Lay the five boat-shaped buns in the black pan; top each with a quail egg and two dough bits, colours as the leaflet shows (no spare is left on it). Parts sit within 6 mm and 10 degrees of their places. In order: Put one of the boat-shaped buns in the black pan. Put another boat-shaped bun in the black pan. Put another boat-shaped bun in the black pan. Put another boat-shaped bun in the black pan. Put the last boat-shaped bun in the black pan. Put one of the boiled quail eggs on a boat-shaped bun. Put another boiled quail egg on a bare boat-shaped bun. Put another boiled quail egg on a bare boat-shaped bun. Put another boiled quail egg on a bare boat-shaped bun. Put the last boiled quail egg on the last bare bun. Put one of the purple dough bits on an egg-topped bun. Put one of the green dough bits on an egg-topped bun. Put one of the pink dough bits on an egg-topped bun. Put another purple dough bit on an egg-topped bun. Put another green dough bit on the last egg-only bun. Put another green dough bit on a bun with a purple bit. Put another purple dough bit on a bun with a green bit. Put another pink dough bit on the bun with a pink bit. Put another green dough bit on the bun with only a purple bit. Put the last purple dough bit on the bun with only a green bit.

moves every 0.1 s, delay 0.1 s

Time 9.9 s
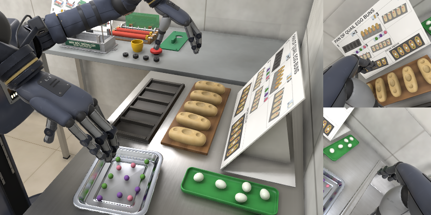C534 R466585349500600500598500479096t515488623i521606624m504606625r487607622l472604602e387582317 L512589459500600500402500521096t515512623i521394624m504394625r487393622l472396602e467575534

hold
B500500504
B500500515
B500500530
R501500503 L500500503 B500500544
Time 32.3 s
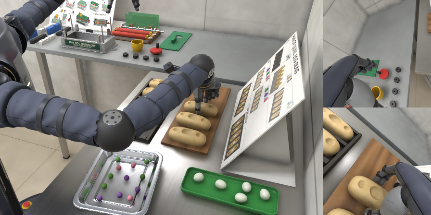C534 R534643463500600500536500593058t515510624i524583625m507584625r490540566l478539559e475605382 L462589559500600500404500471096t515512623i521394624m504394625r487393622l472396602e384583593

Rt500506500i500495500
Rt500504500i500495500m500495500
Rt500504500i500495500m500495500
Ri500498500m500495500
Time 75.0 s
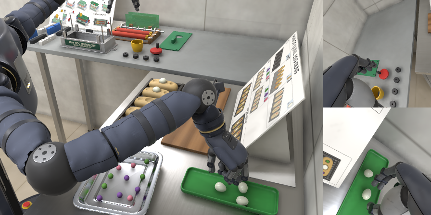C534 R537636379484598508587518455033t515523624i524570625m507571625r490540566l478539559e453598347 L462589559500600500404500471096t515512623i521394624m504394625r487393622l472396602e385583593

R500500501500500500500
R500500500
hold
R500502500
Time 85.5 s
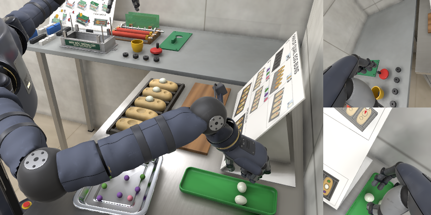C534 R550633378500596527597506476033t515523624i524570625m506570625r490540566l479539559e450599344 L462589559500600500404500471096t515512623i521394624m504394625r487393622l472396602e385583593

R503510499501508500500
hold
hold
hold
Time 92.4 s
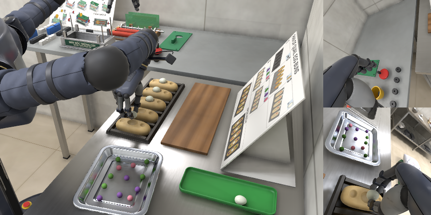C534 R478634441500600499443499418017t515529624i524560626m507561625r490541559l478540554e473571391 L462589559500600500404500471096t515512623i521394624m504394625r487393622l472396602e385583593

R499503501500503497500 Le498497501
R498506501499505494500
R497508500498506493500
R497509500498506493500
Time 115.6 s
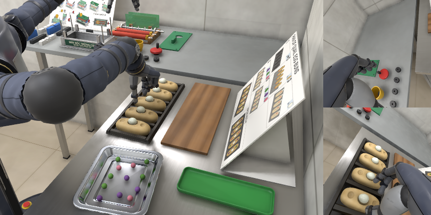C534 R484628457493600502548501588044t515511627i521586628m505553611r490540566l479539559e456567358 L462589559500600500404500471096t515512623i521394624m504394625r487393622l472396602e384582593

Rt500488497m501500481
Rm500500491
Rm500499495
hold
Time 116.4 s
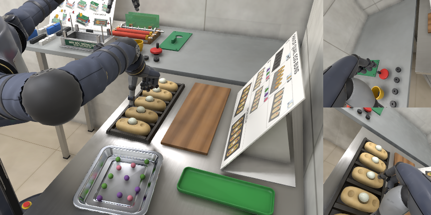C534 R484628455493600502547502588058t515496624i515595627m506543574r490540566l479539559e456568356 L462589559500600500404500471096t515512623i521394624m504394625r487393622l472396602e384582593

R497500465500492499500t500513500i500492499e480521470
R496501459500491499500t500513500i500488500e475523468
R496502456500491499500t500512500i500487500
R497501456500491499500t500510500i500488500
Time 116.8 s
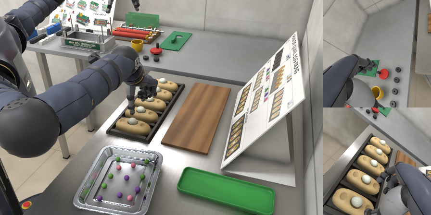C534 R483628441495600501537501593036t515513624i515583625m506543574r490540566l479539559e446576344 L462589559500600500404500471096t515512623i521394624m504394625r487393622l472396602e384583593

R497501456499491499500t500508500i500488500
R497501456499491499500t500508500i500495500
R497501456499490499500t500502500i500495500
R496501456499490499500t500503500i499497500
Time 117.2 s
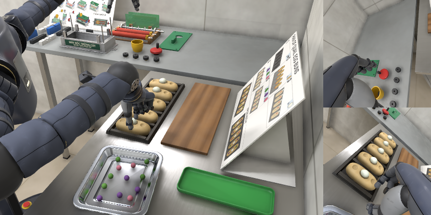C534 R481629421497600501524500597018t515523625i516570626m506543574r490540566l479539559e433588333 L462589559500600500404500471096t515512623i521394624m504394625r487393622l472396602e384583593

R497501456499491499500t500502499i500495499m500500499r500500499
R497502456500491500500t500505499i500493499m500500497r500500497l500501498
R497505457500491500500t500502500i500497500m500501500r500501500l500501500
R497510462499491499500t500504499i500496499m500500499r500501499l500501499
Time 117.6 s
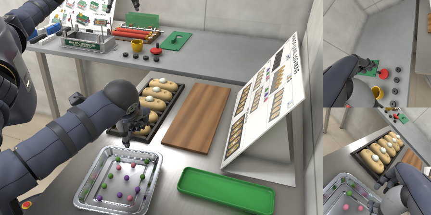C534 R479629402498600501509499600012t515527624i515565625m506543573r490540565l479539559e422598328 L462589559500600500404500471096t515512623i521394624m504394625r487393622l472396602e384583593

R498514470499492499500t500499501i500503501m500500502r500500502l500500501e488515498
R499516482499495500500e493511499
R500515492499496500500e498504500
R500509498t500499500e500500500
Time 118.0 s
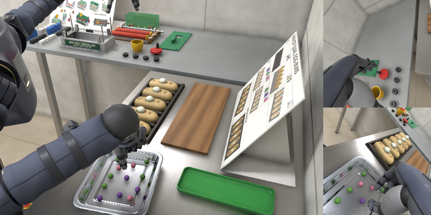C534 R478635389500600501498499600011t515528624i516565626m506543574r490540566l478539559e416604327 L462588559500600500404500471096t515512623i521394624m504394625r487393622l472396602e384583593

Re501497500
hold
R500500500
hold
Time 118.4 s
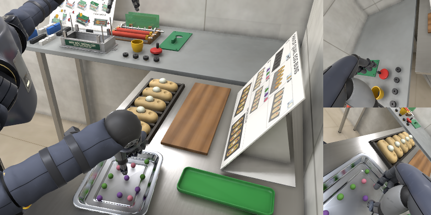C534 R478637388499600500496500600013t515527624i516566626m506543574r490540566l478539559e416603326 L462589559500600500404500471096t515512623i521394624m504394625r487393622l472396602e384583593

R500503500
R500512500
R500521499
R500523499
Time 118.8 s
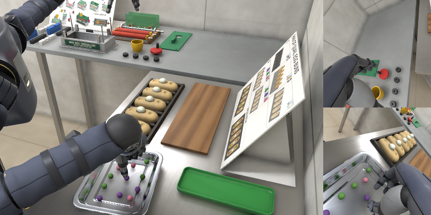C534 R478641388499600500496500600013t515527624i516566626m506543574r490540566l478539559e415604326 L462589559500600500404500471096t515512623i521394624m504394625r487393622l472396602e384583593

R500519499
R500510500501500499500
hold
hold
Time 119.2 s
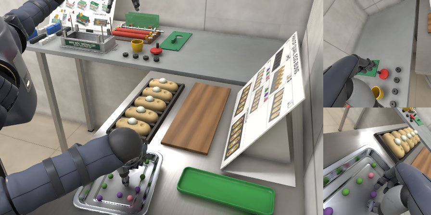C534 R478647388500600500496500600013t515527624i516566626m506543574r490540566l478539559e414604326 L462589559500600500404500471096t515512623i521394624m504394625r487393622l472396602e384583593

hold
Rt500506500i500494500
hold
Ri500493500
Rt500505500i501493500
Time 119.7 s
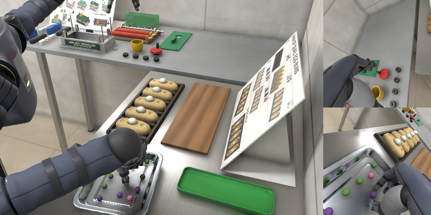C534 R478647388500600501496499600007t515531625i516562626m506543574r490540566l478539559e414604326 L462589559500600500404500471096t515512623i521394624m504394625r487393622l472396602e384583593

Rt500504500i501493500
Rt500501500
Rt500504498i500494497m500500499r500500499
Rm500500497r500500497l501500498
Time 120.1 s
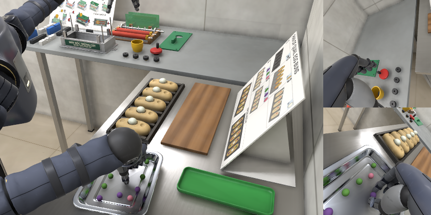C534 R478647388500600501496499600002t515533625i516558627m506543574r490540566l478539559e414604326 L462589559500600500404500471096t515512623i521394624m504394625r487393622l472396602e384583593

R500498500t501509498i501493498
R500487500t501508499m500500497r500500497l501500497
R501475503
R504466513500501500500m500500498r500501498l500501498
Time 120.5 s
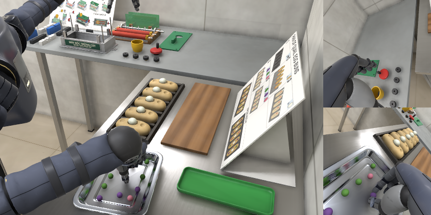C534 R478645388500600501496499600001t515534625i516557626m506543571r490540563l479539557e414604326 L462589559500600500404500471096t515512623i521394624m504394625r487393622l472396602e384583593

R507464524
R510473538499502500500
R513486549
R515495553500502500500e537467518
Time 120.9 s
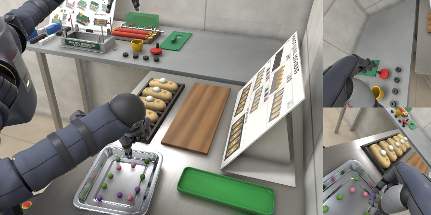C534 R481631398500600500498500600000t515534625i516556626m506543569r490541561l479540555e423597328 L462589559500600500404500471096t515512623i521394624m504394625r487393622l472396602e384583593

R515499554501502500500
R515500553501502500500
R514502554501502500500
R515501554
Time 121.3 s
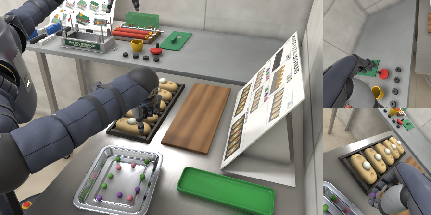C534 R488630422499600499500501600000t515534625i516556626m506543569r490541561l479540555e440583338 L462589559500600500404500471096t515512623i521394624m504394625r487393622l472396602e384583593

R515500554501502499500e534476538
R515500553e532478542
R515500553500502499500e530483544
R515501554500502500500e528488546
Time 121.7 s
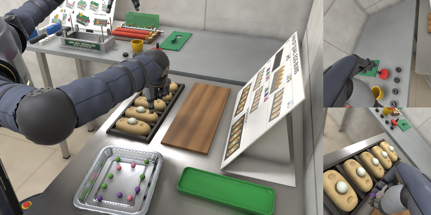C534 R495630445500600500503500600000t515534625i516556626m506543569r490541561l479540555e456572354 L462589559500600500404500471096t515512623i521394624m504394625r487393622l472396602e384583593

R516501554501502500500e525490548
R516501553501502499500
R515500553501502499500
R515500553500502499500
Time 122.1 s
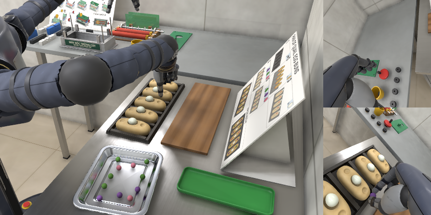C534 R502630469499600499505501600000t515534625i516556626m506543569r490541561l479540555e468568376 L462589559500600500404500471096t515512623i521394624m504394625r487393622l472396602e384582593

R516501553500502499500e512500553
R515502551501502499500e509502552
R514503546501502499500e506505547
R511506534e505509537
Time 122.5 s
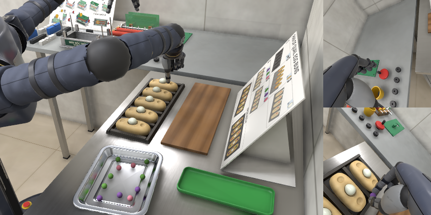C534 R508630492499600499508501600000t515534625i516556626m506543569r490541561l479540555e474568398 L462589559500600500404500471096t515512623i521394624m504394625r487393622l472396602e384583593

R507509522500501499500
R504506509
hold
hold
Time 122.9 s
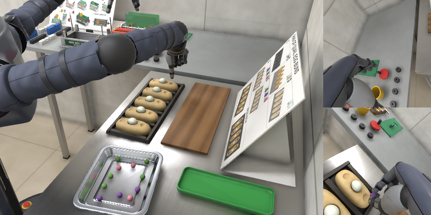C534 R511633503500600499509501600000t515534625i516556626m506543569r490541561l479540555e475571410 L462589559500600500404500471096t515512623i521394624m504394625r487393622l472396602e384583593

R500500499
R500502500
R500509502501500500500
R500516502
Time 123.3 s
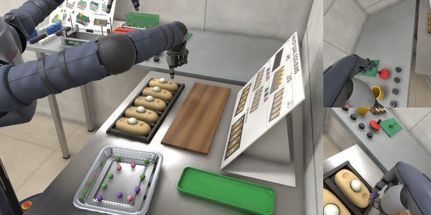C534 R512633503500600499510501600000t515534625i516556626m506543569r490541561l479540555e475571410 L462589559500600500404500471096t515512623i521394624m504394625r487393622l472396602e384583593

R500516501
R500513500
R499507500
R499502500
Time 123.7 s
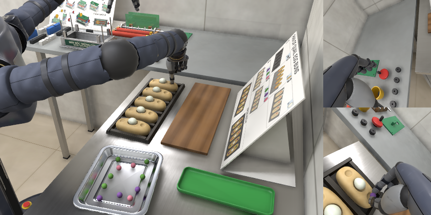C534 R512639503500600500510500600000t515534625i516556626m506543569r490541561l479540555e476575410 L462589559500600500404500471096t515512623i521394624m504394625r487393622l472396602e384583593

hold
hold
Rt501505499i501496499m500500499
Rt500501500i500499500m500500499
R500500500t500499500i500501500m500500501
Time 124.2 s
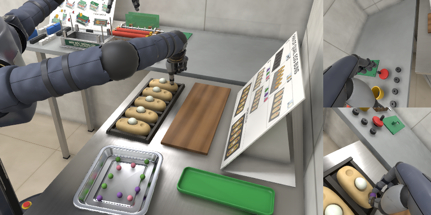C534 R511640503500600500510500600001t515534625i516556626m506543569r490541561l479540555e476575410 L462589559500600500404500471096t515512623i521394624m504394625r487393622l472396602e384583593

Rt500497500i500502500m500500501
Rt500496500i500503500
Rt500496499i499505499
Rt500494499i499508499m500500502r500500502l500500502
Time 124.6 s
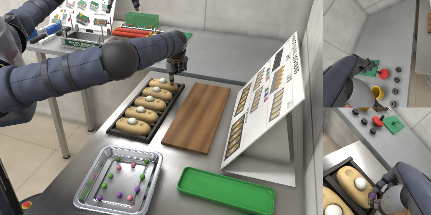C534 R511640503500600500510500600004t515532625i516559627m506543569r490541561l479540555e476575410 L462589559500600500404500471096t515512623i521394624m504394625r487393622l472396602e384583593

Rt500497499
Rt500499500i499504500m500500502r500499503
Rm500500502r500500502l500500502
R500497499m500500502r500500502
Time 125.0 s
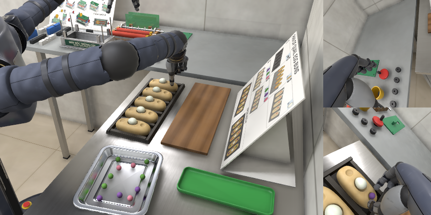C534 R511640503500600500510500600012t515527624i515566626m506543571r490540563l478540557e476575410 L462589559500600500404500471096t515512623i521394624m504394625r487393622l472396602e384583593

R499488497m500500502r500500502
R497479492500499500500l500499501e497487492
R491477479500495500500e496485478
R485481465500491500500e496490463
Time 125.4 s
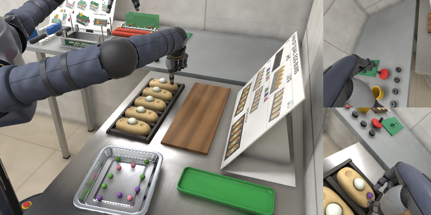C534 R511635502500600500509500600012t515528624i515566626m507543574r490540566l478540559e476573408 L463589559500600500404500471096t515512623i521394624m504394625r487393622l472396602e384583593

R482489455500490500500l501499501e495496454
R481496450500489500500e493501451
R480499449500489501500e491505451
R479500450500489501500e489506453
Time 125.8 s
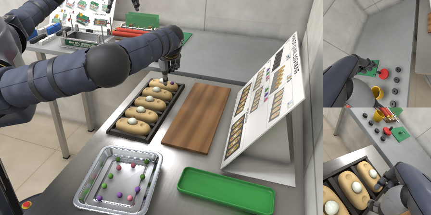C534 R503630484501600501495500600012t515528624i515566626m507543574r490540566l479539560e473570390 L462589559500600500404500471096t515512623i521394624m504394625r487393622l472396602e384583593

R479500450499488500500e486506455
R479500450499488500500e484509457
R480501450499489501500e482512458
R480500449500489501500e479511460
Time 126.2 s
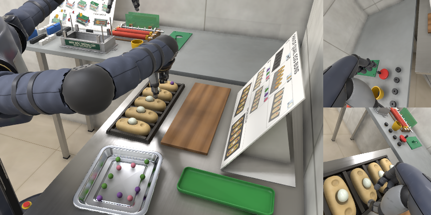C534 R494630462501600500478500598012t515528624i515566626m507543574r490540566l479539560e466573369 L462589559500600500404500471096t515512623i521394624m504394625r487393622l472396602e384583593

R480500449500488501500e477511462
R480500450499488501500e476513464
R480500450499489501500e474512467
R479501449499489501500
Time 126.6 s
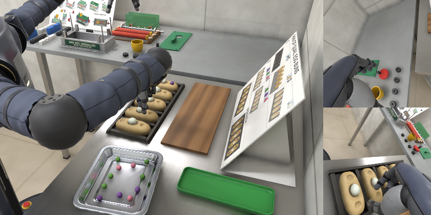C534 R485630440501600501462499592012t515528624i515566626m507543574r490540566l479539560e456578352 L462588559500600500404500471096t515512623i521394624m504394625r487393622l472396602e384582593

R479501449499488500500
R480502450499488500500
R481506453499489501500
R484510459499490501500
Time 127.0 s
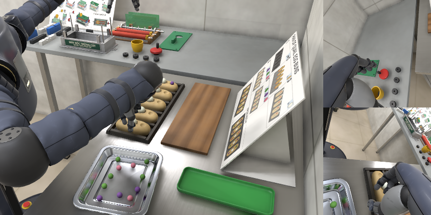C534 R476630418501600501447500585012t515528624i515566626m507543574r490540566l479539560e442585339 L462589559500600500404500471096t515512623i521394624m504394625r487393622l472396602e384583593

R490515473499492501500
R495518487499495501500
R498512496
R499504499500499500500
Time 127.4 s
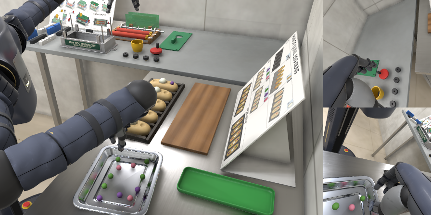C534 R470636406500600500437500578012t515528624i515566626m507543574r490540566l479539560e435591333 L462588559500600500404500471096t515512623i521394624m504394625r487393622l472396602e384583593

hold
hold
R500506500500497500500
R501513500499493500500
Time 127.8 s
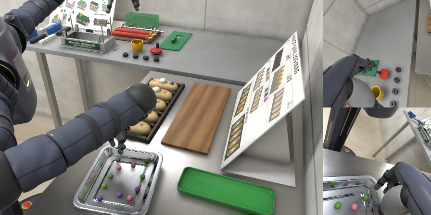C534 R470637406500600500437500577012t515528624i515566626m507543574r490540566l479539560e434591333 L462589559500600500404500471096t515512623i521394624m504394625r487393622l472396602e384583593

R501517500499491500500
R500518499500491500500
R499515499
R499511500
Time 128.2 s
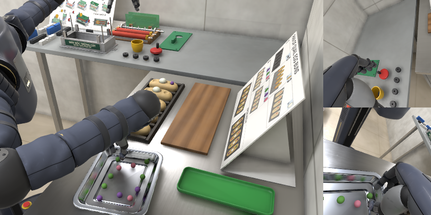C534 R470644406500600500428500569012t515528624i515566626m507543574r490540566l479539560e438591335 L462589559500600500404500471096t515512623i521394624m504394625r487393622l472396602e384583593

R500506500
hold
hold
hold
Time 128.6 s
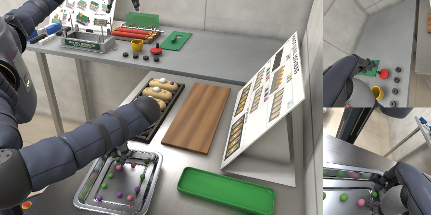C534 R470647406500600500427500568012t515528624i515566626m507543574r490540566l479539560e438592335 L462589559500600500404500471096t515512623i521394624m504394625r487393622l472396602e384583593

Rt500505500i501493500
hold
Rt500505500i501493500
Rt500505500i501493500
Rt500505500i501493500
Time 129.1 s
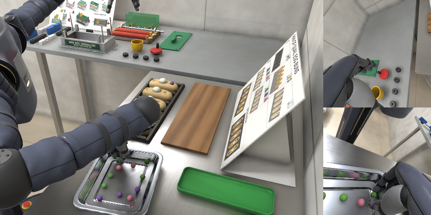C534 R470647406500600500427500568004t515532624i516560626m506543574r490540566l479539560e438592335 L462589559500600500404500471096t515512623i521394624m504394625r487393622l472396602e384583593

Rt500501500i500496499
Rt500504498i501494497m500500499r500500498l500501498
Rm500500497r500500497l500500497
R500495500t501509498i501493498
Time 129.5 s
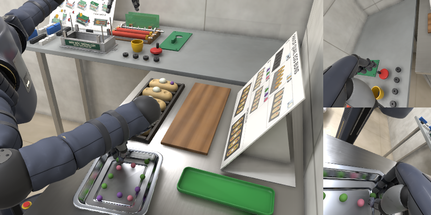C534 R470647406500600500427500568002t515533625i516556626m506543574r490540566l479539560e438592335 L462589559500600500404500471096t515512623i521394624m504394625r487393622l472396602e384583593

R500484501m500500497r500500497l500500497e500493501
R502473506500503500500
R505464513500508500500m500500498r500501498
R510467524500512500500
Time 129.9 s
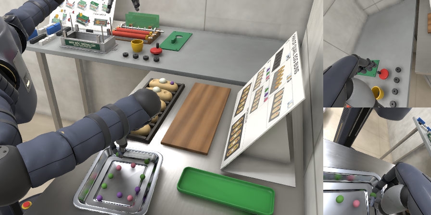C534 R471641407500600500428500570000t515535625i516556626m507543570r490540562l479539556e438589335 L462589559500600500404500471096t515512623i521394624m504394625r487393622l472396602e384583593

R515478537500514500500
R518489546500514500500
R520496549500514500500e527483525
R521499549500515500500e526483527
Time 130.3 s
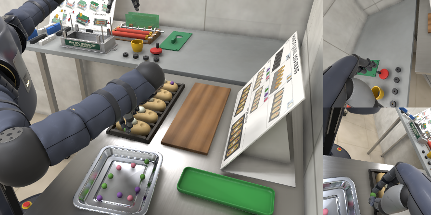C534 R477630421500600499443500582000t515535625i516556626m507543569r490541561l479539555e446584342 L462589559500600500404500471096t515512623i521394624m504394625r487393622l472396602e384583593

R521500548501515500500e525486529
R520501548501514499500
R520501549501515499500
R520501549501515499500
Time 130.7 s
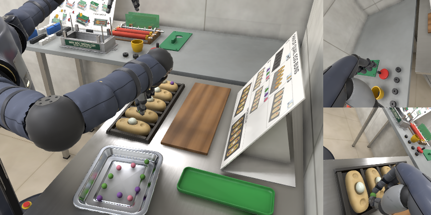C534 R486630442499600499463500593000t515535625i516556626m507543569r490541561l479539555e458577355 L462589559500600500404500471096t515512623i521394624m504394625r487393622l472396602e384583593

R520501549500515499500e519486537
R521500549500515499500e518487540
R521500548501514499500e515488540
R520502547501514499500
